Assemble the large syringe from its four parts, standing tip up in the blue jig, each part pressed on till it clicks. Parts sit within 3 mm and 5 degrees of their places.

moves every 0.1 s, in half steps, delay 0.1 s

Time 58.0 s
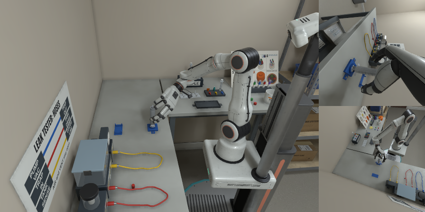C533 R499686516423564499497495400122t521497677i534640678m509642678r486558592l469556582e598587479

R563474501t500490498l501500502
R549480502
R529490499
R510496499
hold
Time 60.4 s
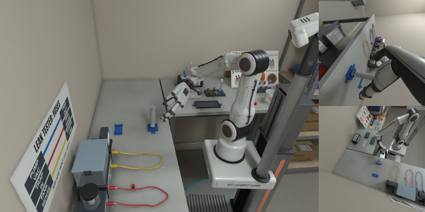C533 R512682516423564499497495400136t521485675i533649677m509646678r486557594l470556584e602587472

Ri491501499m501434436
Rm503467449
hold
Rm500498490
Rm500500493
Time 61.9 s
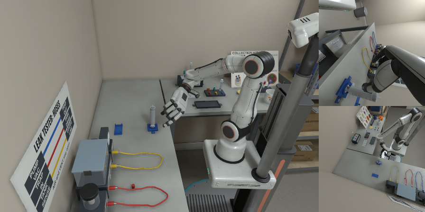C533 R511685494430571487513495401058t522514677i522624678m509562606r486557594l470556584e607587467

R466510404500472492500t500509500i500489500
R458510404500472492500t500509500i500489500
R452510408500472492500t500508500i500489500
R452510408498472494500t500503499i500495499m500500499r500500499
R450510407499472496500t500498500i500498500m500499500r500499500
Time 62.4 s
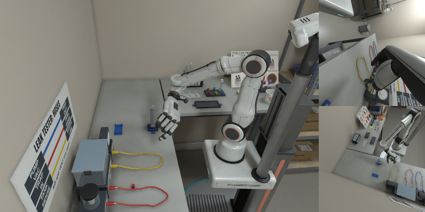C533 R501688467442577473537495407036t522527677i522606678m509562605r486557594l470556584e601587473

R451510404501472496500t500499500i500499500m500500501
R453510404501474496500t500508499i500491499m500500498r500500498l500500499
R456510405501476496500t500501500i500499500m500501500r500501500l500500501
R456512405501476497500t499501500i499501500
R455512403501476497500r500500501
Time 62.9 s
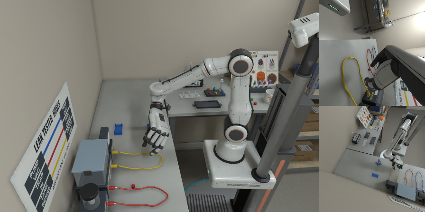C533 R490691441454581463557495418032t522529676i522602678m509562605r486557593l470556584e584589475

R456512401501476497500
R457512402502478499500
R461514409502480499500
R469516422500484500500
R478516442501488502500
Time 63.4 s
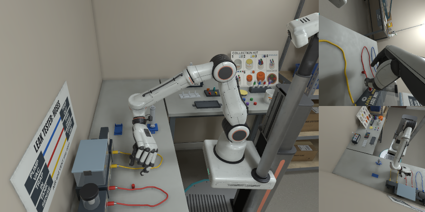C533 R479696415465584458573496432033t521529676i521604678m509562605r486557594l470556585e565595469

R486514462501492502500
R492510482498496501500
R498506494
hold
hold
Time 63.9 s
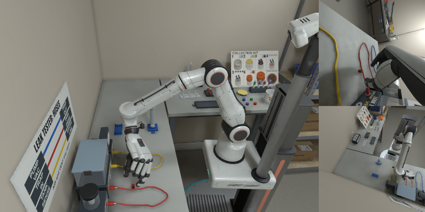C533 R476699407467584456576496435033t521529676i521604678m509562605r486557594l470556585e561598466

hold
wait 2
R501498504
hold
R503498503
hold
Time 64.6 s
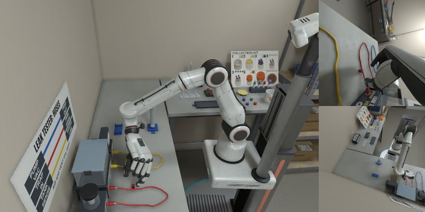C533 R476699407467584456576496435033t521529676i521604678m509562605r486557594l470556585e561598467

hold
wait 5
R503504501t500501500i500499500
R503514501t500505500i500495500
R505528503
R505536503t500505500i500495500
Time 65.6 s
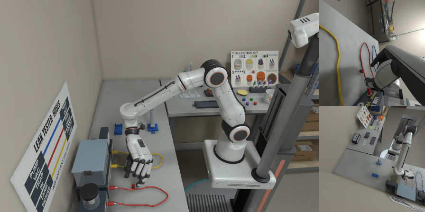C533 R477702407467584456576496435028t521533676i521601678m509562605r486557594l470556585e560598466

R505536503t500504500i500495500
R503530501t500504500i500495500
R503520501t500504500i500495500
R503510501t500504500i500495500
Rt500504500i500495500
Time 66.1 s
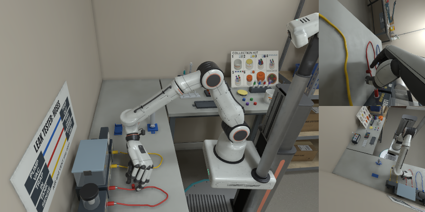C533 R477710408467584456576496435020t521538677i522595678m509562605r486557594l470556585e557600466

Rt500504500i500495500
Rt500504500i500494500
Rt500504500i500494500
Rt500504500i500494500
Rt500504500i501494500
